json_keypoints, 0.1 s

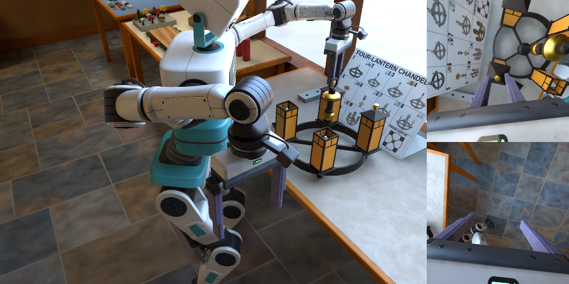R 234 -619 1145, 0 0 -100, -77 -64 0, 128. L 505 221 1019, 0 0 -100, -54 -84 0, 38. Base. Camera 264 -1138 1701, -14 80 -59, 99 13 -5
{"right": {"points": [234.0, -619.2, 1264.6, 290.7, -571.5, 1144.7, 177.3, -666.7, 1144.6]}, "left": {"points": [505.3, 221.2, 1139.1, 489.5, 196.6, 1019.1, 521.1, 245.8, 1019.1]}, "base": [0.0, 0.0, 0.000]}

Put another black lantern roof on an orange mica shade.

{"right": {"points": [233.8, -619.3, 1264.6, 290.5, -571.7, 1144.7, 177.2, -666.8, 1144.6]}, "left": {"points": [492.8, 225.4, 1154.1, 475.3, 201.5, 1034.2, 513.4, 245.8, 1034.1]}, "base": [-0.1, 0.0, 0.000]}
